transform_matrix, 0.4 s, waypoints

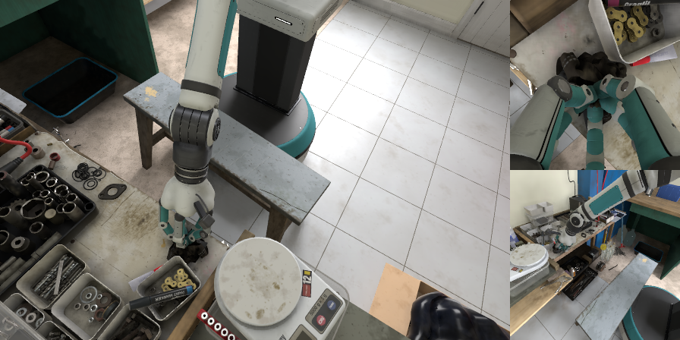R 787 257 657, 46 16 -87, 6 -99 -15, 3, tips 0 -7 142, 10 -5 144, 7 8 144, -6 9 144, -9 -5 144. Camera 924 451 1259, -51 -22 -83, -52 85 9
matrix: 0.885 0.059 0.463 0.787 -0.018 -0.987 0.162 0.257 0.466 -0.151 -0.872 0.657; gripper: 0.003; thumb: 0.000 -0.007 0.142; index: 0.010 -0.005 0.144; middle: 0.007 0.008 0.144; ring: -0.006 0.009 0.144; little: -0.009 -0.005 0.144

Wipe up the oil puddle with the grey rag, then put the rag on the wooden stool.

matrix: 0.883 0.077 0.464 0.794 -0.006 -0.985 0.175 0.276 0.470 -0.157 -0.869 0.657; gripper: 0.022; thumb: 0.000 0.012 0.127; index: -0.021 0.007 0.116; middle: -0.014 -0.019 0.115; ring: 0.013 -0.019 0.116; little: 0.022 0.008 0.115
